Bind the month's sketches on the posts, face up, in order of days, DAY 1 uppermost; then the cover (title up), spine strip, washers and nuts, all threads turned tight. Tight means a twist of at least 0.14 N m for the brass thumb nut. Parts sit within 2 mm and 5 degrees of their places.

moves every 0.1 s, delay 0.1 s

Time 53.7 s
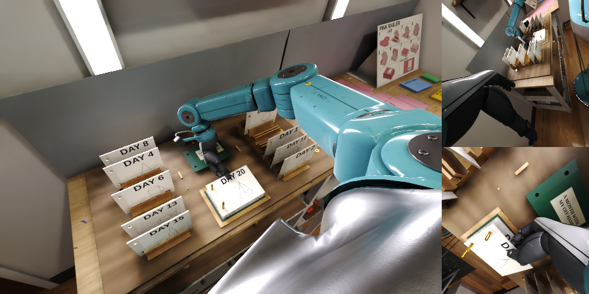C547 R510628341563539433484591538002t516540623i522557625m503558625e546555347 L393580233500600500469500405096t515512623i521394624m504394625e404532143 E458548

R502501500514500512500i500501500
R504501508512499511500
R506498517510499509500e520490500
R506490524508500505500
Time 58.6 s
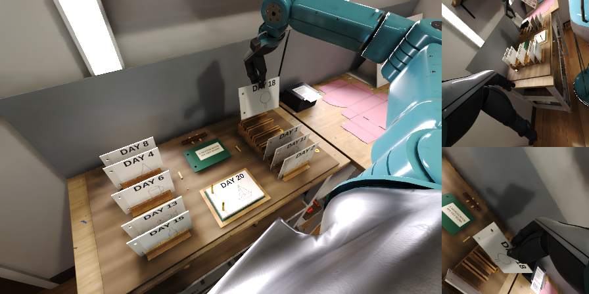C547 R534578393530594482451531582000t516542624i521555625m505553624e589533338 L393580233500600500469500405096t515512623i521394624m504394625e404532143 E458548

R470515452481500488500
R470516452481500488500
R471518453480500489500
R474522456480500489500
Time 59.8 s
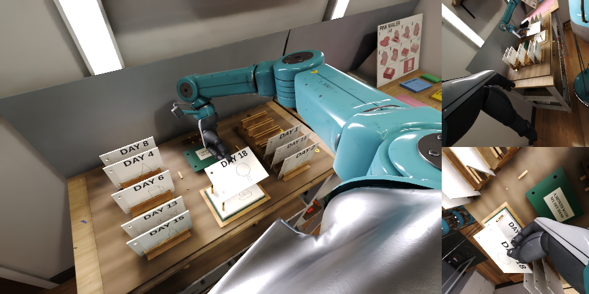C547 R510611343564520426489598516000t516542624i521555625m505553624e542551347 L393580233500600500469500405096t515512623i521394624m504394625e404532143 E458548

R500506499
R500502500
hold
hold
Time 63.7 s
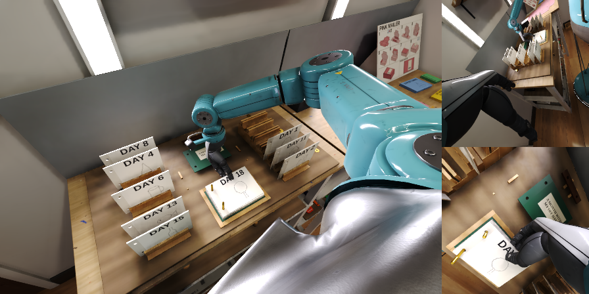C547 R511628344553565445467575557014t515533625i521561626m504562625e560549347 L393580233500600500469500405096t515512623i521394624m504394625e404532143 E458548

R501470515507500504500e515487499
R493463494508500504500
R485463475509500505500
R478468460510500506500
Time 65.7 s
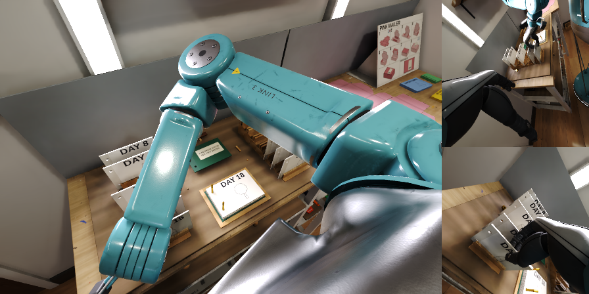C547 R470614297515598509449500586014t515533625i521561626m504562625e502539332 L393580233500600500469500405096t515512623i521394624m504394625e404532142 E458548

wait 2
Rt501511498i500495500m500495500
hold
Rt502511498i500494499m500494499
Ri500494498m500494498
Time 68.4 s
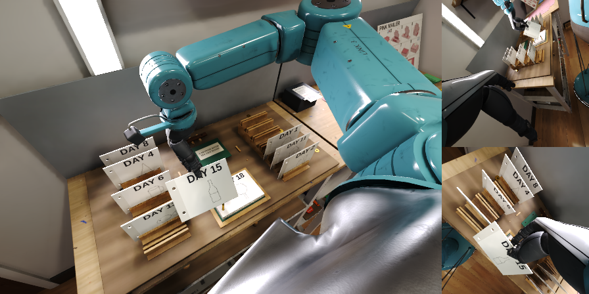C547 R494592322546577455460563567000t516542623i522556625m503554624e551528349 L393580233500600500469500405096t515512623i521394624m504394625e404532143 E458548

R523527531477499486500e496517501
R516530527477499486500
R513532525477499486500
R511532521478499487500
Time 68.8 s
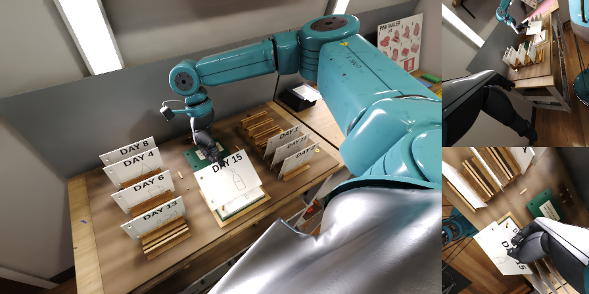C547 R505602335559545433476589539000t516542623i522556625m503554624e552536349 L393580233500600500469500405096t515512623i521394624m504394625e404532142 E458548

R508529517480500488500
R505522510486500490500
R502514504492500493500
R500506501497500497500
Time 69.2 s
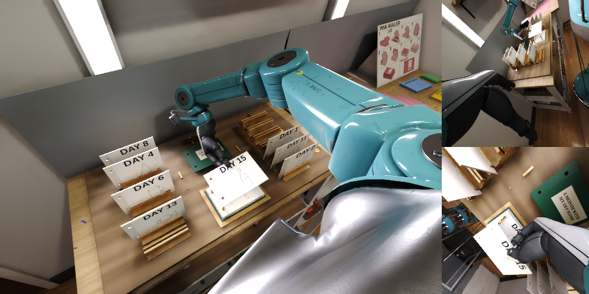C547 R509613342565513425493599511000t516542623i522556625m503554624e537550346 L393580233500600500469500405096t515512623i521394624m504394625e404532142 E458548

R500502500
hold
hold
hold
R500503501
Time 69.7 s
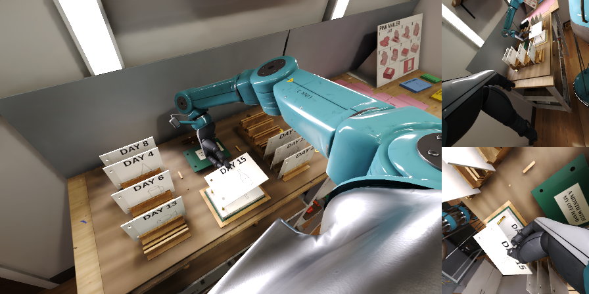C547 R509614342565509424496600508000t516542623i522556625m503554624e534552346 L393580233500600500469500405096t515512623i521394624m504394625e404532143 E458548

R500506500
R500508500
R500509500
R500508500
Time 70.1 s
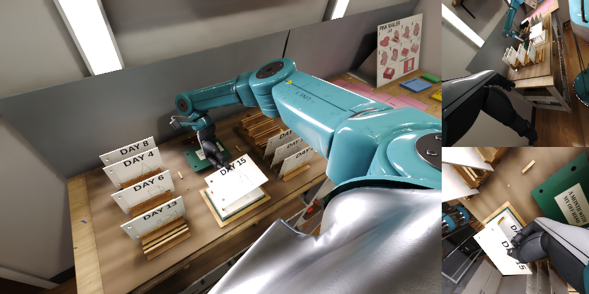C547 R509617342565509424496600509000t516542623i522556625m503554624e533554345 L393580233500600500469500405096t515512623i521394624m504394625e404532143 E458548

R500507500
R500507500
R500508500
R500510500502500499500
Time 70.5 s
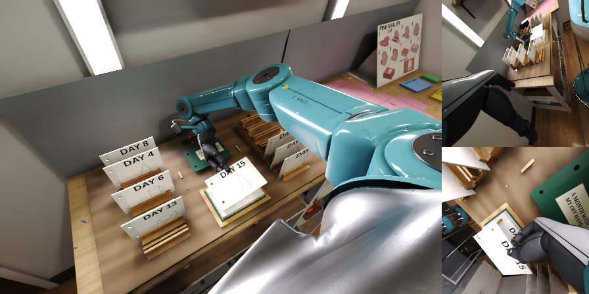C547 R509620342565509424496600509000t516542623i522556625m503554624e532556344 L393580233500600500469500405096t515512623i521394624m504394625e404532143 E458548

R499512499504499498500
R499512499504499498500
R500510500503500498500
R500506500502500499500
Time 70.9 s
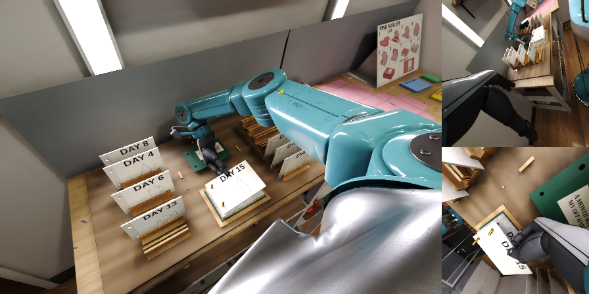C547 R509625342566511425498599513000t516542623i522556625m503554624e530558343 L393580233500600500469500405096t515512623i521394624m504394625e404532143 E458548

hold
hold
hold
R500499500503500502500t501509497i500495498m501496498
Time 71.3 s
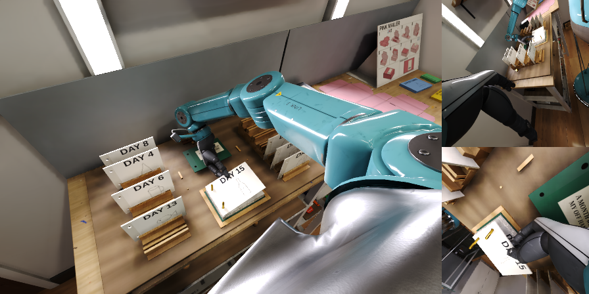C547 R509626342566511426499599514000t516543623i522556625m503554624e530559343 L393580233500600500469500405096t515512623i521394624m504394625e404532143 E458548

R501499500507500503500t499500500i500499500m500499500e513486508
R502498500511499506500t500499500i500501500m500501500
R502498499513499508500t500499500i500502500m500501500
R502498498515499510500t500499499i500503499m500502499
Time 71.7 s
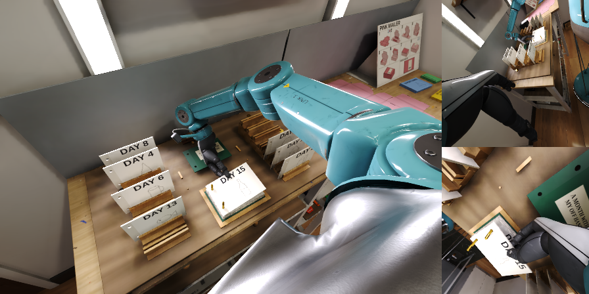C547 R510626342566522428494597523000t516541624i522556625m503555625e535554345 L393580233500600500469500405096t515512623i521394624m504394625e404532142 E458548

R502499498515499510500t500498500i500503500m500502500
R502500498514500511500t500496500m499504499
R502501499513500512500
R502501502513499512500t500498500m500502500
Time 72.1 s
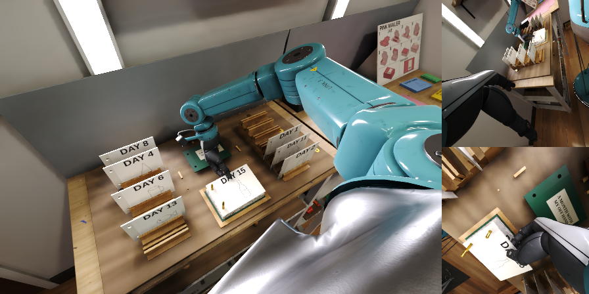C547 R510627341561546436479588544005t516539623i522560625m503558625e548547348 L393580233500600500469500405096t515512623i521394624m504394625e404532142 E458548

R503500506512499511500
R506496518509500508500m500499500e520490499
R507491527507501505500
R503479521505502502500t500499500
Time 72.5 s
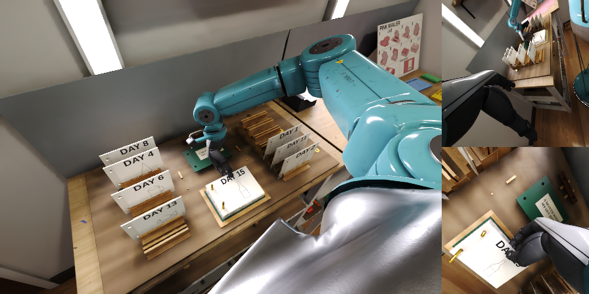C547 R511627345553566446466574557008t516537623i522560625m503560625e558543348 L393580233500600500469500405096t515512623i521394624m504394625e404532143 E458548

R496467507503503500500t499498500i500501500m501501500
R485463488503504500500t499497501m501501501
R475465473505504500500t499497501i499501500
R469468463507504501500m501501501e481484502
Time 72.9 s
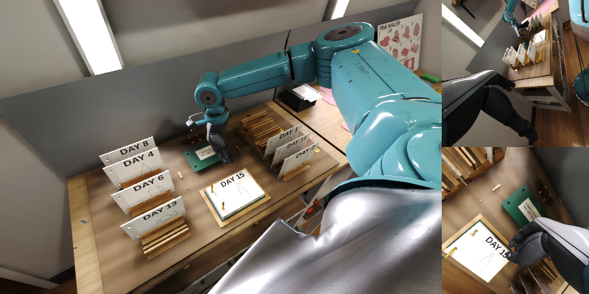C547 R509615349549570448467570564010t516535624i522561625m503560625e561537348 L393580233500600500469500405096t515512623i521394624m504394625e404532143 E458548

R465471459509503502500e473483502
R464475458510502503500t500499500e466485501
R463480458511501505500e460487499
R460488459514499508500
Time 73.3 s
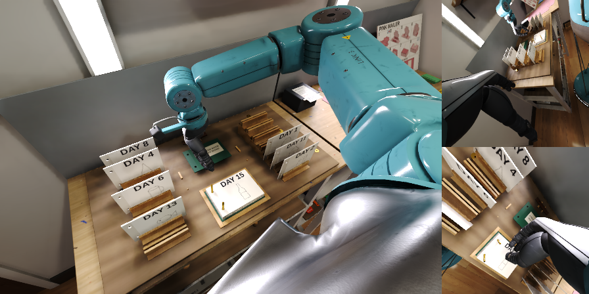C547 R495603332544578456468560574013t515533624i521561625m504561625e551531349 L393581233500600500469500405096t515512623i521394624m504394625e404532143 E458548

R457495459518497511500
R457501460520496513500
R459505462520495513500e438498481
R468511469519495513500e445502478
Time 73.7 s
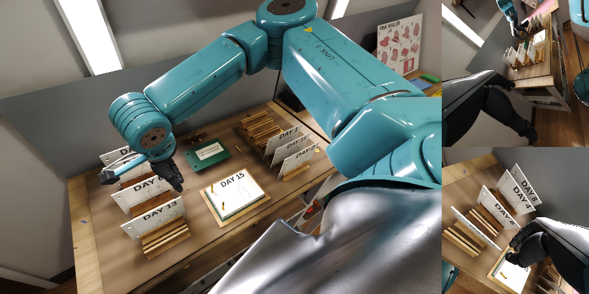C547 R476601316533592480458533584014t515532624i521561625m504561625e529528346 L393580233500600500469500405096t515512623i521394624m504394625e404532143 E458548

R477516478517496512500
R488520486512498509500
R494521492508499506500
R498517497504499503500
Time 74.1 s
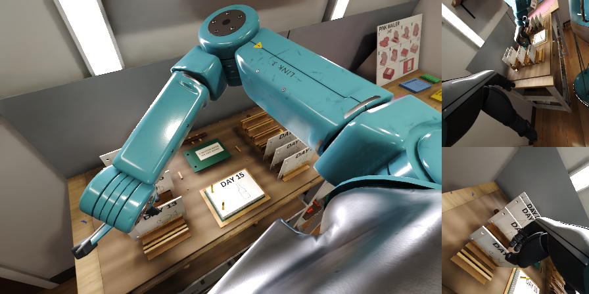C547 R465607306518598505449505586014t515532624i521561625m504561625e509531337 L393581233500600500469500405096t515512623i521394624m504394625e404532143 E458548

R500511500
R500505501
R500502500
hold
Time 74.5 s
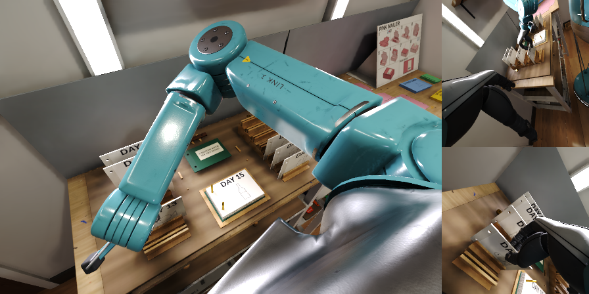C547 R465613306515598509449500586014t515532624i521561625m504561625e506535335 L393581233500600500469500405096t515512623i521394624m504394625e404532143 E458548

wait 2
Rt501509499i501496500m500494499
hold
Rt501510499i500496500m500494499
Rt501507499i499495499m500495499
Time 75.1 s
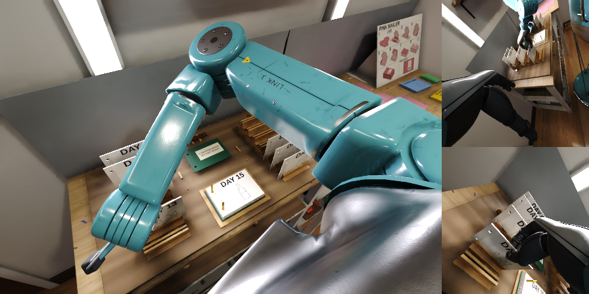C547 R465613305515598509449500586004t516538624i522559625m504557625e506535335 L393581233500600500469500405096t515512623i521394624m504394625e404532143 E458548

Rt501508498i499494499m500494498
Rt501511496i500494498m501492497
Rt501515494i500493498m501492496
Rt501517493i500491497m501491495
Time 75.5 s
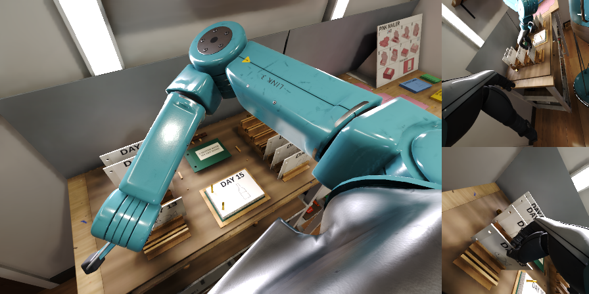C547 R465613305515598509449500586000t516541624i521555625m504555625e506535335 L393581233500600500469500405096t515512623i521394624m504394625e404532143 E458548

Rt501518492
Ri499491496
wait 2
R500494501
R500485501
R501471504497500498500e510478505
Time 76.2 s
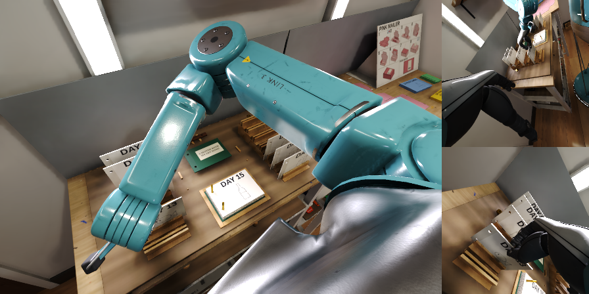C547 R465612306515598509449500586000t516542624i522555625m505554625e507534336 L393581233500600500469500405096t515512623i521394624m504394625e404532143 E458548

R503459508493500495500e520470509
R506451513488501493500e533468514
R512452518484501490500
R523468524481500489500
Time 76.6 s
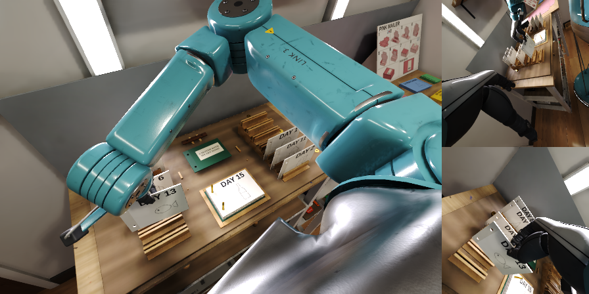C547 R466596308521598499449512585000t517542623i522555625m505554624e515523340 L393581233500600500469500405096t515512623i521394624m504394625e404532143 E458548

R534488530479500488500
R543505535477500487500
R548515536477499486500
R548519536477499486500
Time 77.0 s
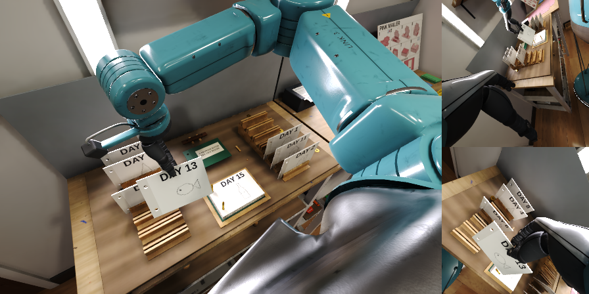C547 R480588320537588470455546577000t517542623i522555625m505554624e539523347 L393580233500600500469500405096t515512623i521394624m504394625e404532142 E458548

R545521534477500486500e534517502
R536525529477500486500
R526529524477499487500
R520532521476499487500
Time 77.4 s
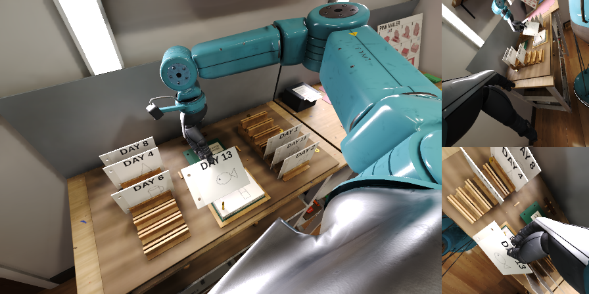C547 R500596333553563443468577555000t517542623i522555625m505554624e554532349 L393580233500600500469500405096t515512623i521394624m504394625e404532143 E458548

R516533519476499487500
R514532516478499487500
R511529512480499488500
R506522507486500490500
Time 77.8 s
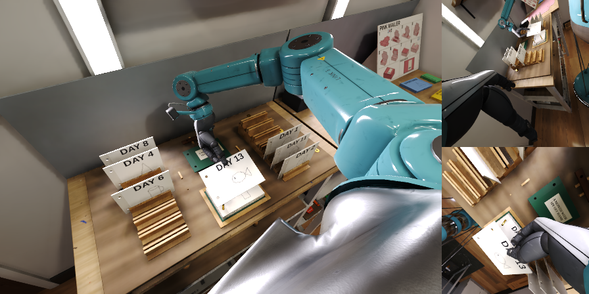C547 R508608340563527427484596523000t517542623i522556625m505554624e545544348 L393580233500600500469500405096t515512623i521394624m504394625e404532142 E458548

R502514503492500493500
R501506501
hold
R500500501500500500500
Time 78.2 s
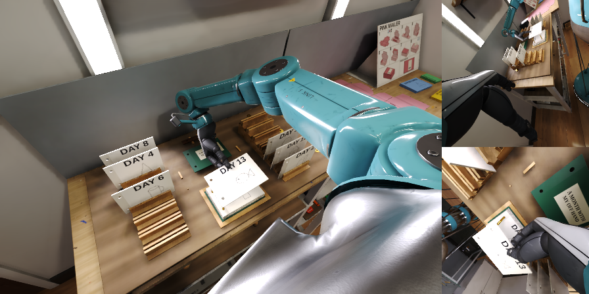C547 R510614342565509424495600508000t517542623i522556625m505554624e535552346 L393580233500600500469500405096t515512623i521394624m504394625e404532143 E458548

hold
hold
hold
R500503500
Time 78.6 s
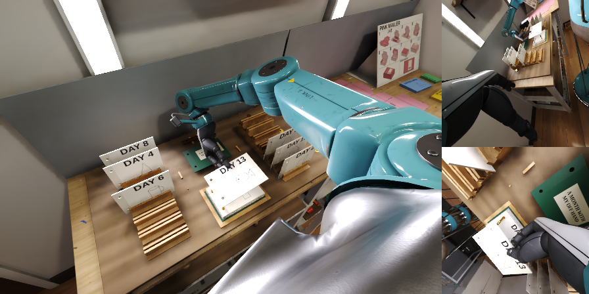C547 R509614342565509424495600508000t517542623i522556625m505554624e535552346 L393580233500600500469500405096t515512623i521394624m504394625e404532143 E458548

R501506500
R501509500
R500510500
R500509500
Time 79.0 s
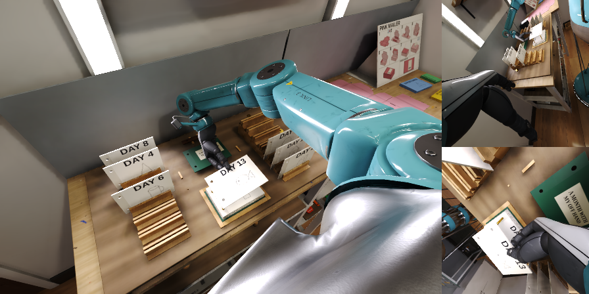C547 R510617342565509424495600508000t517542623i522556625m505554624e534554345 L393580233500600500469500405096t515512623i521394624m504394625e404532143 E458548

R500507500
R500507500
R500507500501500499500
R500509500503499498500
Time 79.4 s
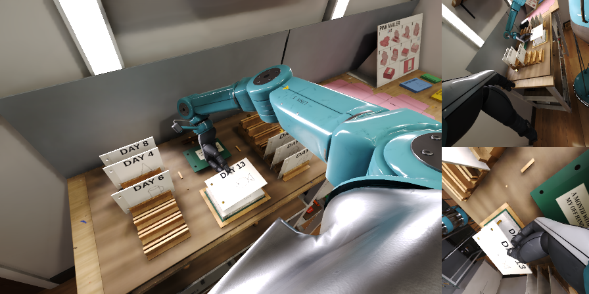C547 R510621342565509424495600508000t517542623i522556625m505554624e533556344 L393580233500600500469500405096t515512623i521394624m504394625e404532143 E458548

R499510500505499498500
R499510499505500498500
R499509499504500498500e495499499
hold
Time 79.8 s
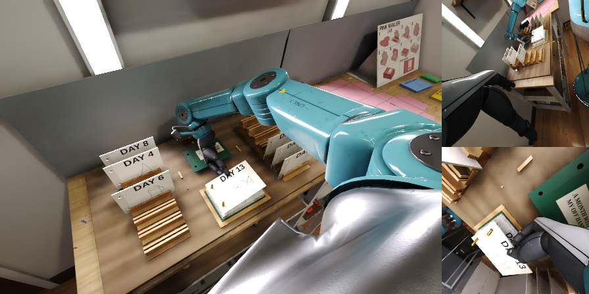C547 R510625342565512425498599514000t517542623i522556625m505554624e531558344 L393580233500600500469500405096t515512623i521394624m504394625e404532143 E458548

R500501501501500499500
R500500500501500500500
R500500500
hold
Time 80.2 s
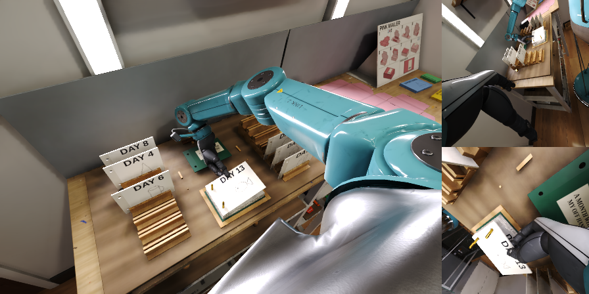C547 R510626342566513426499599516000t517542623i522556625m505554624e530557343 L393580233500600500469500405096t515512623i521394624m504394625e404532143 E458548

Rt500513495i499493497m500494497
R500499500503500501500t500504498i500497499m500498499
R501499500506499503500t500499500i500501500m500501500
R502498499510499507500t500499500i500501500m500501500
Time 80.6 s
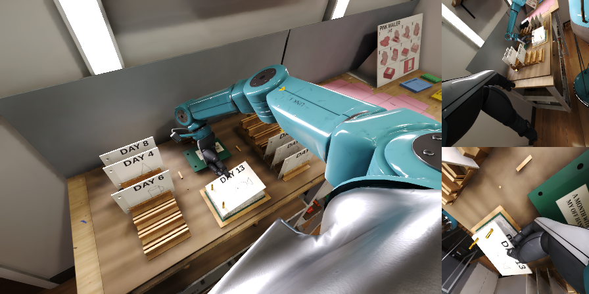C547 R510625342566516426498598519000t517542623i522556625m505554624e531556344 L393580233500600500469500405096t515512623i521394624m504394625e404532142 E458548

R502498498514499509500t500499500i500502500m500502500
R501498498515499511500t500498500i500503500m500502500
R501499498515499512500t500496500i500504500m500504500
R502500498515500512500i500503500m500503499
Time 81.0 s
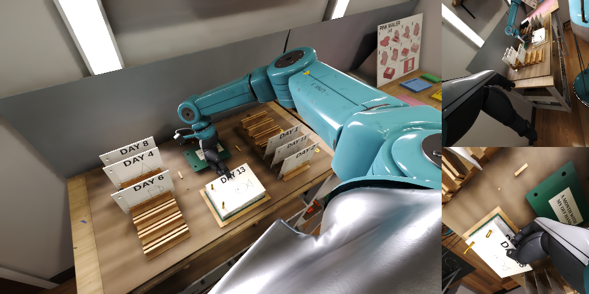C547 R510626342563539433484591538004t517539624i522559625m505558625e543549348 L393580233500600500469500405096t515512623i521394624m504394625e404532142 E458548

R502501499514500512500
R503501504513499512500
R504499510511499510500
R506494521508500507500
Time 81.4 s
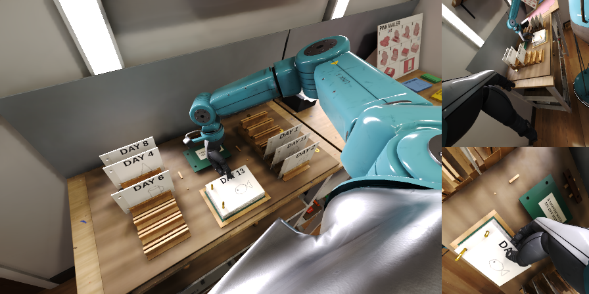C547 R511627343555563444468577555009t517537624i522561625m505560624e555544349 L393580233500600500469500405096t515512623i521394624m504394625e404532143 E458548

R508488528507500504500m500499500e514489499
R509475522508498500500t500498500m500500501e513483499
R512463510509497497500t499497501e516482498
R526460504511496497500t499497501m500501501e531482493
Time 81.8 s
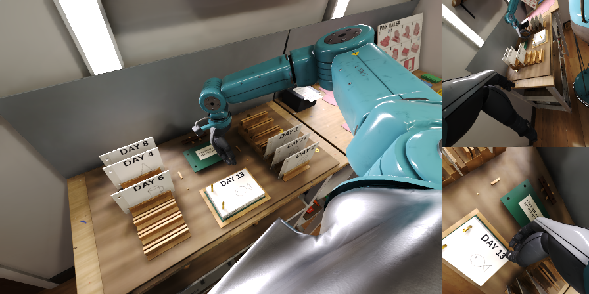C547 R514619352553571453464568563010t517536624i522561625m505560625e563539348 L393580233500600500469500405096t515512623i521394624m504394625e404532142 E458548

R541463504512496498500
R550467505512496499500t499499500
R552471506511497500500t499499500
R550479508512498505500
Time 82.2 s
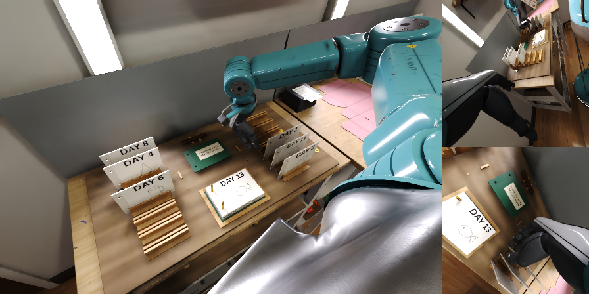C547 R532604355556577470461557573013t516533624i522561625m505561625e581534342 L393580233500600500469500405096t515512623i521394624m504394625e404532143 E458548

R548489510514499511500
R546497511515500517500
R544503511516500520500e555524427
R539509510516501519500e542525427
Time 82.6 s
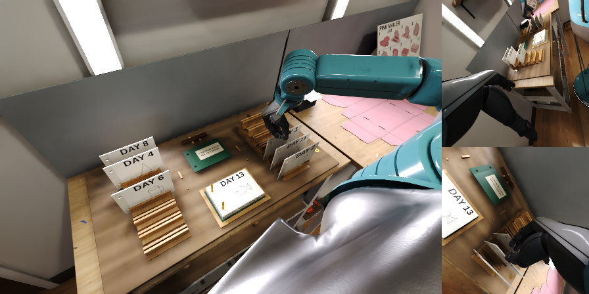C547 R551600360539591488452531582013t515533624i522561625m505561625e608539322 L393580233500600500469500405096t515512623i521394624m504394625e404532143 E458548

R533515508515501517500
R522520505512501513500
R513523502508501509500
R506519501
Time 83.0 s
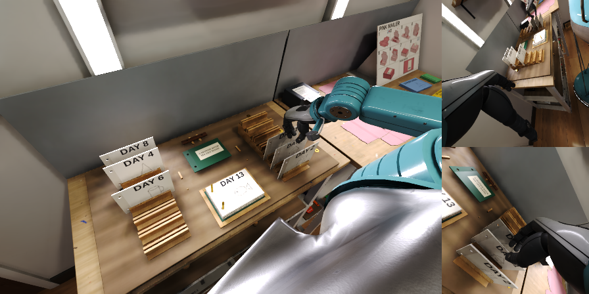C547 R563608364517598507449503586013t515533624i522561625m505561625e621548295 L393580233500600500469500405096t515512623i521394624m504394625e404532143 E458548

R502513500
R500506500500500500500
hold
hold
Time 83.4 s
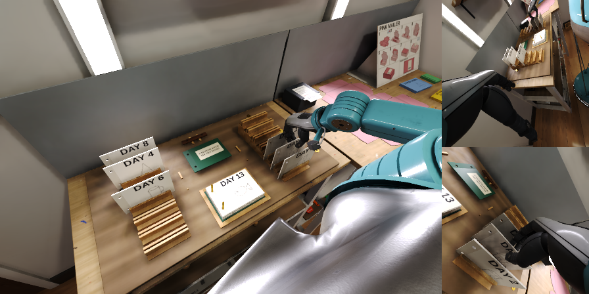C547 R564612364515598509449500586013t515533624i522561625m505561625e622549292 L393580233500600500469500405096t515512623i521394624m504394625e404532143 E458548

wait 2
Rt501510499i500496500m500494499
hold
Rt501510498i500496500m500494499
Rt501506498i499495499m500496499
Rt501509497i499494499m500493498
